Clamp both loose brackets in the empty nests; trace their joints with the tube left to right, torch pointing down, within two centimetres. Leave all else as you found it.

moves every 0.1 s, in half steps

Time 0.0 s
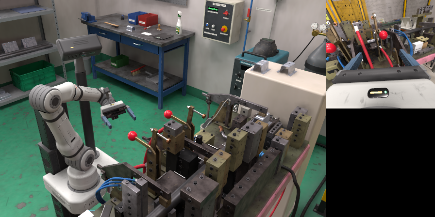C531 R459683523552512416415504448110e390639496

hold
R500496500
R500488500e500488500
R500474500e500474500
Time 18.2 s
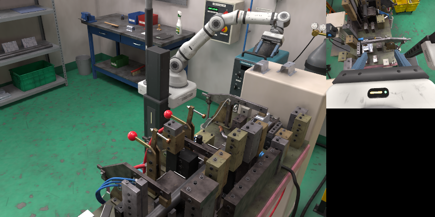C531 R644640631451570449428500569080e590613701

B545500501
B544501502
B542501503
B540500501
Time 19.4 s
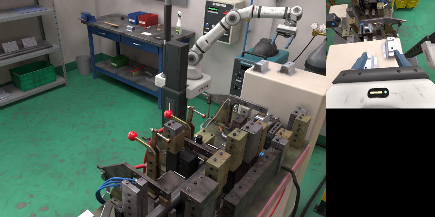C531 R678640669452570447426500567080e622613737

B522500501
B520500502
B518500503
B515500503
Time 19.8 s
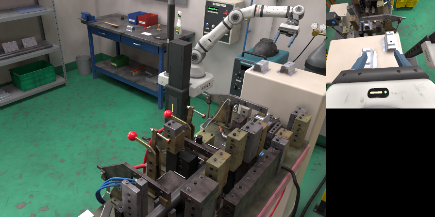C531 R684640675452570447426500567080e627613743

B513500504
B511500504
B508501504
B505501504
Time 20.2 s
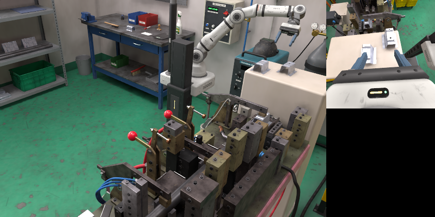C531 R687640678452570447426500567080e630613747

B503501504
hold
hold
hold
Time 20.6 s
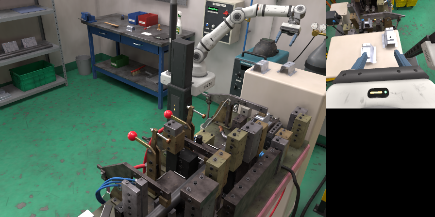C531 R687640679452570447425500567080e631613747

R503514487 B500500500
R505528475
R511546460500502500500
R512556449
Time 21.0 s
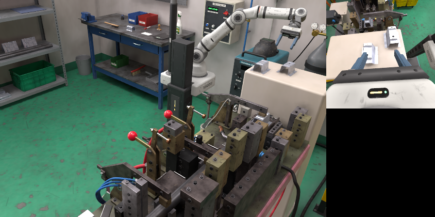C531 R688645675452570447426500567080e633616745

R512562446500502500500
R512558449500502500500
R511546460502502499500
R508532472
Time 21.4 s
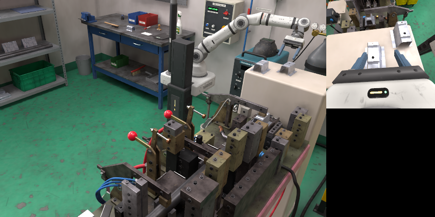C531 R691656665451570448427499568080e637622738

R501516486
R499504496
R500500500
hold
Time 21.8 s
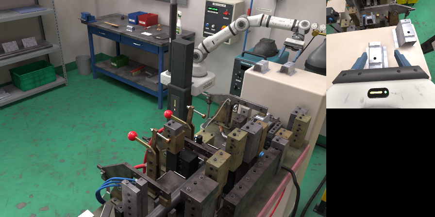C531 R691659663451571449427499568080e638624737

hold
hold
R505516491
R511534478497500500500
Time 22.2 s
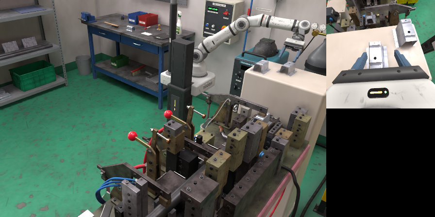C531 R692660662452571449427500568080e638624737

R511548475
R508546481
R503542487
R501538489
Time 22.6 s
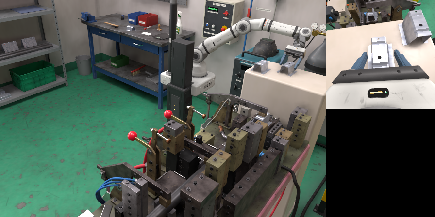C531 R693670658452570448427500568080e641628734

R499524493
R499508498
hold
hold
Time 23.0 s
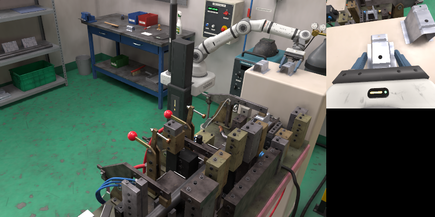C531 R693673657452570448427500568080e641628734

R500500500500500500460
R500500500500500500460
R500500500500500500460
hold
R500500500500500500460
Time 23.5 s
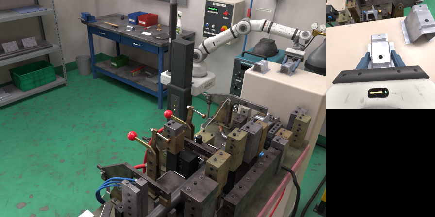C531 R693673657452570448427500568057e641628734

R500500500500500500460
R500500500500500500460
R500500500500500500490
R500496500500500500490
R498482501500500500490
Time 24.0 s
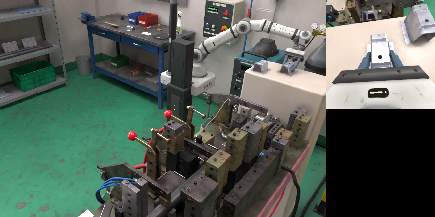C531 R693673657452570448427500568054e641628734

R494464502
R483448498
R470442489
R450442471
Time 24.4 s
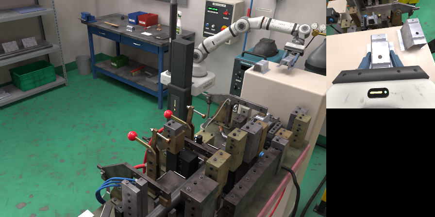C531 R689662655452570448427500568054e638625734

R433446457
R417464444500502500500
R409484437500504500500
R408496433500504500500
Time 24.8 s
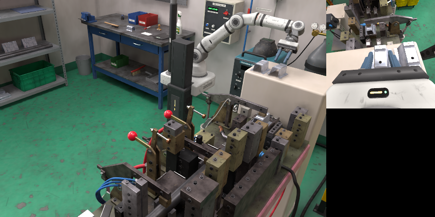C531 R672656643451571449428500570044e628618731

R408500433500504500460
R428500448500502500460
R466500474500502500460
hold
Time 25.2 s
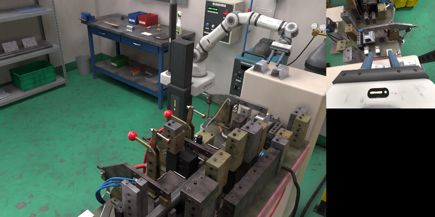C531 R660656634450571450429500571044e621615728

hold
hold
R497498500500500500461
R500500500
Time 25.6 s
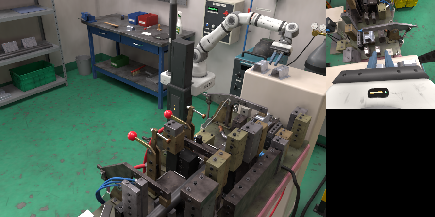C531 R660656635450571450429500571017e621616728

hold
hold
R513502510500504500540
R525504521500508500540
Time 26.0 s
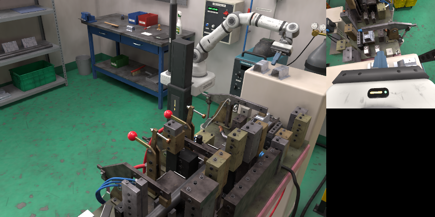C531 R662657636449571451431500572000e622616728

R534506526500510500540
R534504526500512500540
R533504524500512500540
R530506524501512502540
